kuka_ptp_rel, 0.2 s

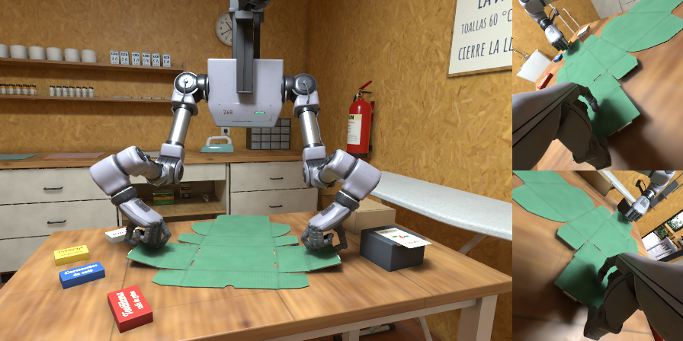R joints 24 7 87 40 -104 -81, 515 -238 24, 7 -9 -99, 1 100 -9, 27, tips 15 16 110, 23 73 110, 5 43 74, -11 40 66, -27 38 60. L joints 24 7 87 39 -104 -81, 515 240 24, 7 10 -99, -1 100 10, 27, tips 15 -16 110, 23 -73 110, 5 -44 75, -11 -40 66, -27 -37 59. Torso joints 458. Base. Camera 1299 66 380, -98 -2 -17, -2 100 2

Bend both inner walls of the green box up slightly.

R: PTP_REL {A1 0.45, A2 -4.89, A3 1.99, A4 -11.17, A5 -2.79, A6 -0.52}
R: GRIP(12.2)
R: SET_thumb({thumb_x 0.4, thumb_y 0.9, thumb_z -1.0})
L: PTP_REL {A1 0.76, A2 -4.72, A3 1.41, A4 -10.64, A5 -2.90, A6 -0.31}
L: GRIP(13.2)
L: SET_thumb({thumb_x -0.2, thumb_y -1.5, thumb_z -0.6})
